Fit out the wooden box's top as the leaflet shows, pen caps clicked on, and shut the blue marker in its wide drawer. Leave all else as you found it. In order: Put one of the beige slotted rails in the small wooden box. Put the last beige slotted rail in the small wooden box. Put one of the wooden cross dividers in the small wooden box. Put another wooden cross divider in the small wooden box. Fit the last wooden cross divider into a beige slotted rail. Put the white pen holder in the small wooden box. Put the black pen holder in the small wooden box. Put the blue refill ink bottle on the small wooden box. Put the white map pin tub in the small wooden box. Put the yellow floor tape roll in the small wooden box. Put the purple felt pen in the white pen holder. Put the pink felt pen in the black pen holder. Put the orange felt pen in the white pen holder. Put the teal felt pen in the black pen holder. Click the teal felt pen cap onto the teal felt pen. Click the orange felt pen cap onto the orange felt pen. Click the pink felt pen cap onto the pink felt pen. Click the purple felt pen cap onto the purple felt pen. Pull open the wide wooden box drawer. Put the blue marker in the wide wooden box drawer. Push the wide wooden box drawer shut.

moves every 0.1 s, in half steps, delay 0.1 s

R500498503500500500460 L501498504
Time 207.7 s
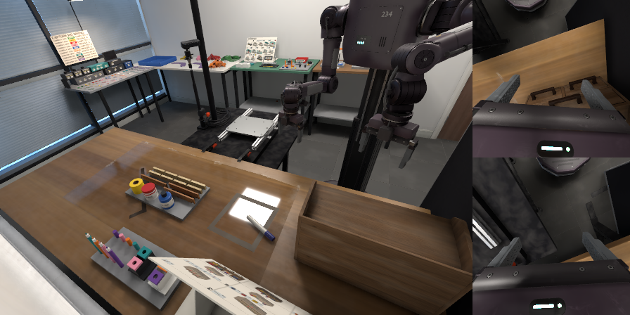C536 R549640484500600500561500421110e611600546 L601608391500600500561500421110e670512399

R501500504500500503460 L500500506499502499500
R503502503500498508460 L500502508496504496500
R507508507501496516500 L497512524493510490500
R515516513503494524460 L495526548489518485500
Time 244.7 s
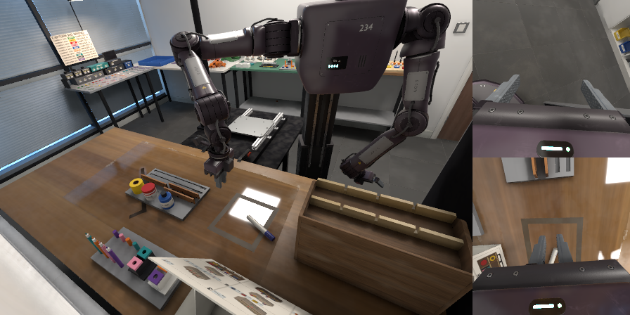C536 R471626394490599505550500587019e454526454 L655709462568572514553464423110e644598428

R413538547501500504500
R414538551
R415540552501500504500
R421540550
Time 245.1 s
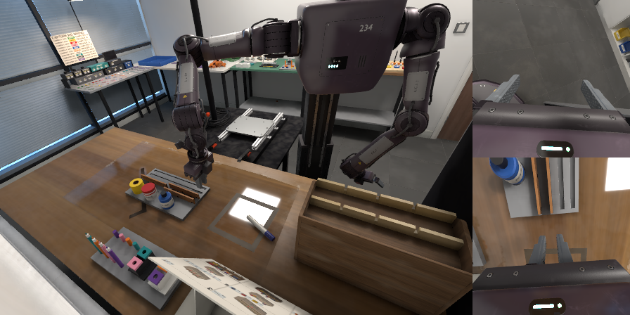C536 R448636406489599507550499587019e453529464 L655709462568572514553464423110e645598428

R430538547501500504500
R444532540
R465522527501500504500
R484510515
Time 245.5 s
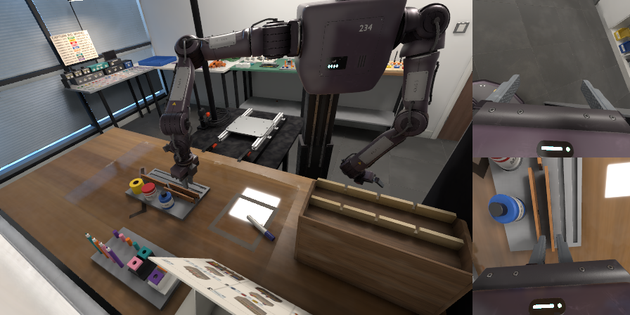C536 R432645416487599508550499587019e454530467 L655709462568572514553464423110e645598428

R497502506
hold
hold
hold
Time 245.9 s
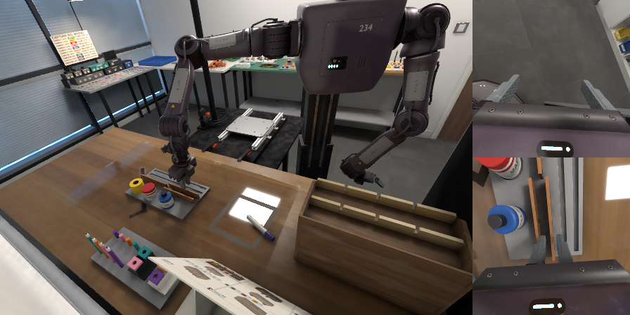C536 R429646418485598509550500587019e454530467 L655709462568572514553464423110e645598428

hold
R504498502
hold
R504496502
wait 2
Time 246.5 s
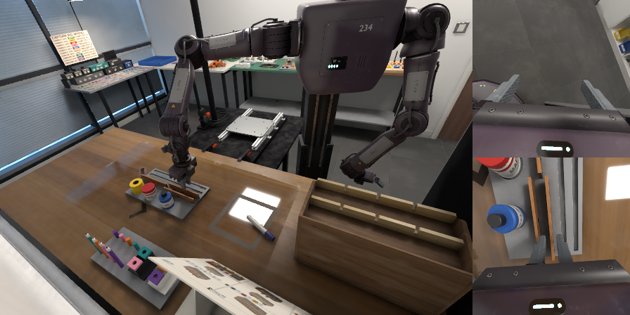C536 R430646417485598509550500587019e454530467 L655709462568572514553464423110e645598428

R500506503
R498516504
R496528504
R496536504
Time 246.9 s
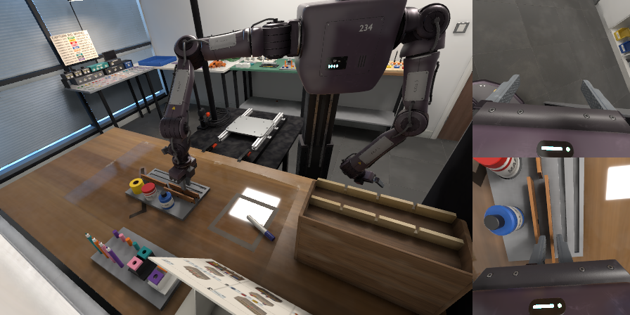C536 R429649418485598509550500587019e453530465 L655709462568572514553464423110e645598428

R497534506
R498526504
R498516504e502508487
R501510504e503510497
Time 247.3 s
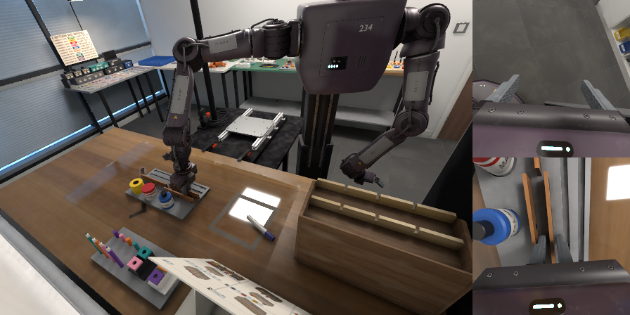C536 R428656418485598509550500587019e453531459 L655709462568572514553464423110e645598428

Re501506499
hold
hold
R503498500500500500482
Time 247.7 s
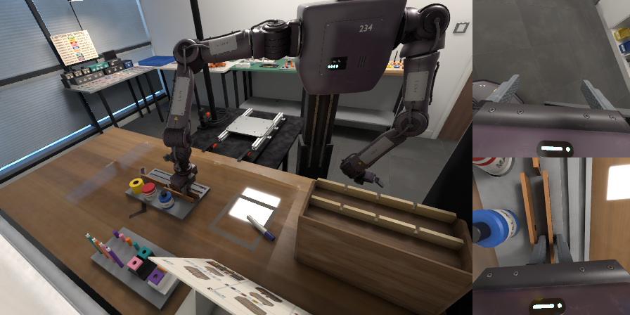C536 R428657419485598509550500587019e453532459 L655709462568572514553464423110e645598428

hold
hold
R503498503
hold
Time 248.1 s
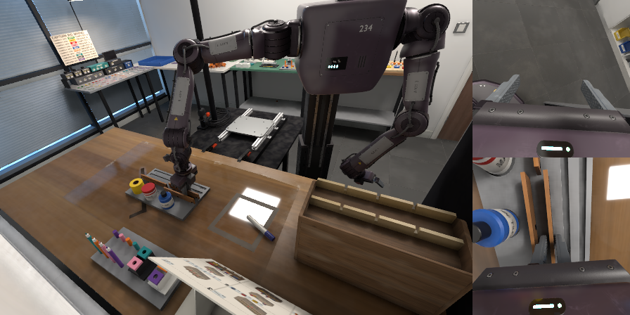C536 R428657418485598509550500587015e453532459 L655709462568572514553464423110e645599428

hold
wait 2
R503484503
R503468503
R501442501
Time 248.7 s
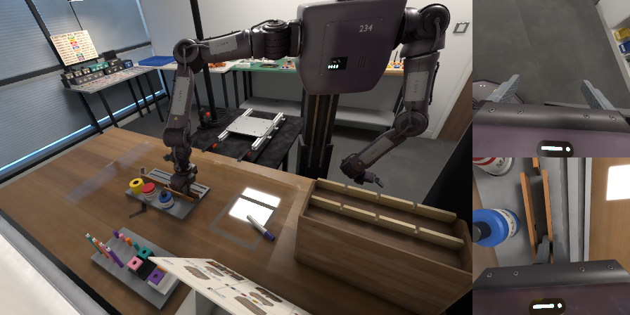C536 R428656419485598509550500587005e453531460 L655709462568572514553464423110e645599428

R502422496500498500500
R504416472499486499500
R509422444500474497500
R515438419500470497500
